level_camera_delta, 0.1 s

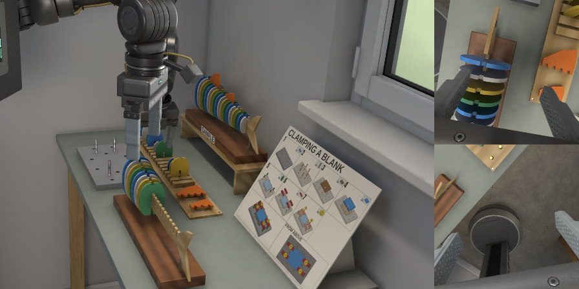R -99 393 995, 0 100 0, -19 0 -98, 110. L -134 626 1562, -10 96 24, 93 0 38, 84. Base. Camera 835, 2 37 93, 100 -7 0

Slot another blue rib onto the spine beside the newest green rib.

R500500500500500500500 L492510560500500500500 B500500500
